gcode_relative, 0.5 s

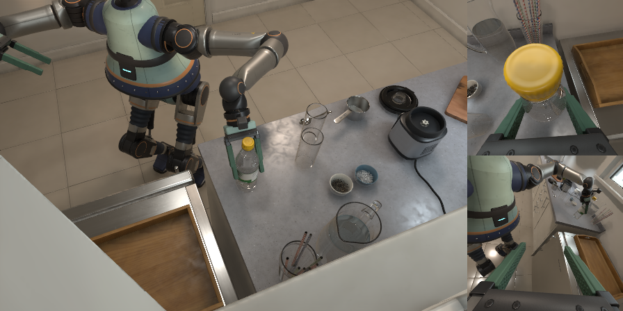R 382 -76 249, -28 77 -57, 77 54 35, 80. L 405 599 128, 50 43 -75, 65 -76 0, 63. Camera 852 754 918, -50 -23 -83, -40 91 0

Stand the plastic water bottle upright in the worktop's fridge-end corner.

T1 G91 G1 X0.0 Y0.1 Z0.0
T2 G91 G1 X-84.1 Y-55.1 Z-16.1 A-0.5 B0.1 C3.5 S57.5
